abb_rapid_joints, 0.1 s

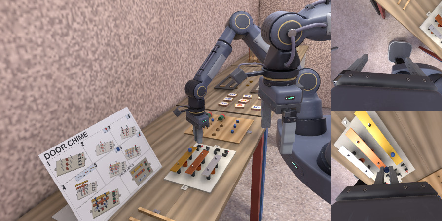R joints 0 43 7 98 -35 47 7, 484 -167 101, 0 0 -100, 43 -91 0, 14. L joints -11 -4 -10 102 -21 83 3, 350 303 359, 0 0 -100, 0 -100 0, 110. Torso joints 583. Base. Camera 561 829 651, 5 -92 -38, -100 -1 -9
T_ROB_R: MoveAbsJ [0.1,42.9,7.4,98.4,-35.3,47.0,6.5], vmax, fine, tool0;
T_ROB_R: g_MoveTo 14.0;
T_ROB_L: MoveAbsJ [-10.6,-3.7,-10.0,101.5,-20.9,82.8,3.4], vmax, fine, tool0;
T_ROB_L: g_MoveTo 110.0;
Set_torso [583.0];
Set_base [0.0,0.0,0.0];

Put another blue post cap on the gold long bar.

T_ROB_R: MoveAbsJ [-3.6,49.4,8.2,88.0,-34.0,51.5,7.4], vmax, fine, tool0;
T_ROB_R: g_MoveTo 0.0;
Set_base [0.2,-0.1,0.0];
